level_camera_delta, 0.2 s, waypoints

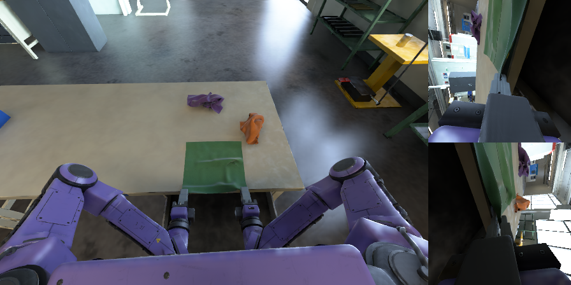R 118 632 216, -2 37 93, -1 -93 37, 10. L -116 632 210, -3 36 93, 1 93 -36, 2. Base. Head -3 54. Camera 1476, 0 81 58, 100 0 0

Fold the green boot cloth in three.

R498461534473508495490 L501460534472492503498 B501500500
